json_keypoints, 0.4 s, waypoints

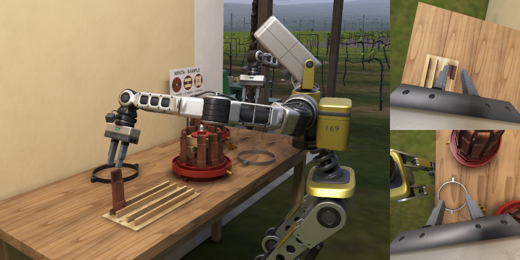R 299 -195 272, 1 32 -95, 100 0 1, 48. L 566 507 185, 11 39 -91, 96 -27 0, 30. Base. Camera -100 1476 598, 36 -90 -26, -93 -37 -1
{"right": {"points": [298.7, -232.8, 385.8, 265.3, -194.8, 271.7, 333.6, -194.9, 272.2]}, "left": {"points": [553.0, 460.5, 294.9, 589.8, 500.6, 185.1, 541.7, 513.9, 185.1]}, "base": [0.0, 0.0, 0.000]}

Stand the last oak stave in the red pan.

{"right": {"points": [298.9, -232.7, 385.9, 265.5, -194.8, 271.8, 333.8, -194.8, 272.2]}, "left": {"points": [550.9, 457.8, 261.0, 588.7, 498.1, 151.6, 540.5, 511.4, 151.2]}}
